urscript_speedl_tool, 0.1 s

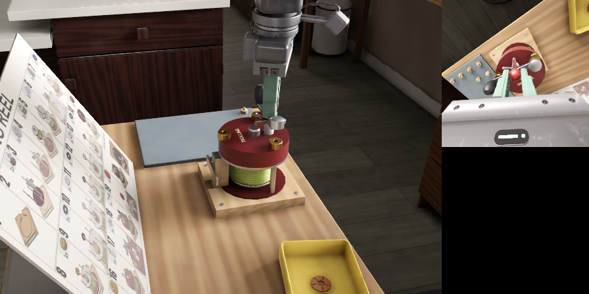R 82 356 697, 0 100 0, -21 0 -98, 20. Camera 515, 0 53 85, 100 -1 0

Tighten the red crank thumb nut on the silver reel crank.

speedl(in_tool([0.000, 0.000, 0.000, 0.00, 0.00, 2.24]), a=5)
rq_move(255)
